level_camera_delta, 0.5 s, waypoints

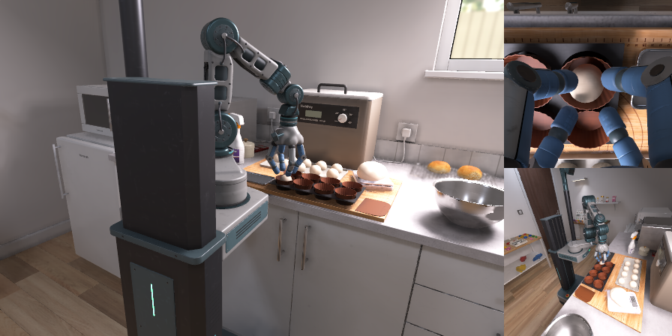R 128 348 1067, 0 100 0, -23 0 97, 38, tips 0 -27 158, 31 0 157, 0 30 158, -29 0 158. Base. Camera 1281, 1 31 95, 100 -2 0

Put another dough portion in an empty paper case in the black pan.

R502499692500500500531t500483500i513500501m500514500r485500500
